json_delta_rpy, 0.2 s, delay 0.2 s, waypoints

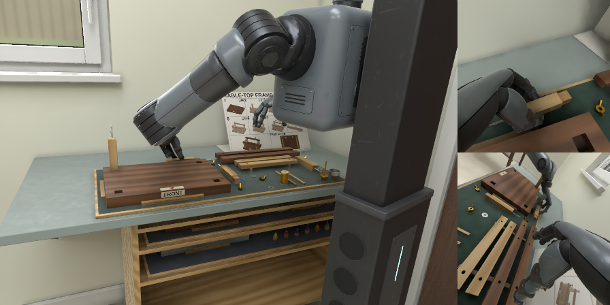R 518 -262 164, -1 0 -100, 36 93 -1, 96, tips 17 -13 122, 29 106 123, 6 107 125, -18 107 121. L 634 100 35, -23 -38 -89, -97 18 17, 24, tips 17 -28 123, 25 -67 124, 6 -69 124, -13 -40 65. Base. Camera -419 670 432, 76 -58 -29, -60 -80 4

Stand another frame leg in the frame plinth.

{"right": {"position": {"x": -0.1, "y": -0.1, "z": 0.6}, "thumb": {"thumb_x": -0.1, "thumb_y": 0.1, "thumb_z": 0.0}, "index": {"index_x": 0.0, "index_y": -0.1, "index_z": 0.0}}, "left": {"position": {"x": 0.0, "y": 0.1, "z": 0.5}, "rotation": {"roll": -0.5, "pitch": 0.3, "yaw": -0.2}, "grip": 0.07, "thumb": {"thumb_x": 2.6, "thumb_y": -23.9, "thumb_z": -7.4}, "index": {"index_x": -0.8, "index_y": 12.3, "index_z": -2.7}, "middle": {"middle_x": 0.0, "middle_y": 11.0, "middle_z": -3.4}, "ring": {"ring_x": 0.0, "ring_y": 0.1, "ring_z": -0.4}}}
